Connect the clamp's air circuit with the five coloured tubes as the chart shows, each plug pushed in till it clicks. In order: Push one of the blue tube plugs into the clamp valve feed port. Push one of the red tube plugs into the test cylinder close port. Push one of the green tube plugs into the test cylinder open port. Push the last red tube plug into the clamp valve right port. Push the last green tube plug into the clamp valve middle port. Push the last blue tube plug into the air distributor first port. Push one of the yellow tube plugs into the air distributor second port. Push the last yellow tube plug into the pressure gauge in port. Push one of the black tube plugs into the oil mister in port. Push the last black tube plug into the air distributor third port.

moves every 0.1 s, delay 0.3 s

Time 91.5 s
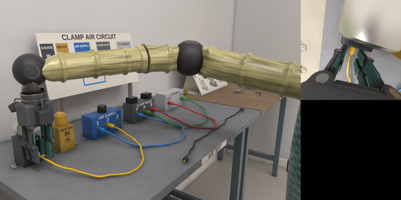C514 R423579422500600500560500580032e532519471

R537472497503488517500e541481545
R544475500504484521500
R548480503506482522500
R550483504509481521500
R552485506511480519500
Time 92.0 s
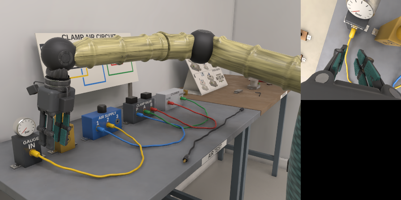C514 R439567420476597503546508588032e549509489

R554488508513479514500e552490534
R557492510515479508500
R558494511516478503500
R558495511516478499500
R558497512517479496500e545485515
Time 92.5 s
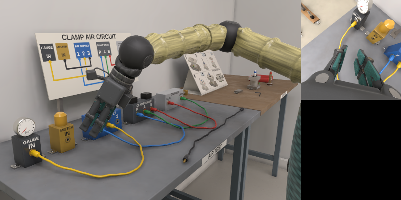C514 R468560423445583508508497600032e577501509

R558499514517479494500e545487513
R558501514517478491500e545487511
R557502514516477488500e544487509
R554503514514477485500e540489506
R550504513511478481500e534491505
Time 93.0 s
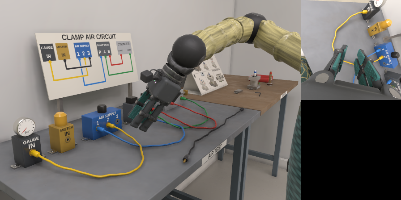C514 R500558430446584511468468589032e603493517

R546505512509479480500e528496504
R543506512507478480500e525501505
R538507511505478483500
R531507509504480488500
R522507506504484492500
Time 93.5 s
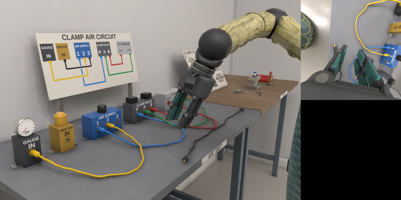C514 R526561436468594510426469560032e622491521

R511505503503489496500
R503503501501494498500
hold
hold
hold
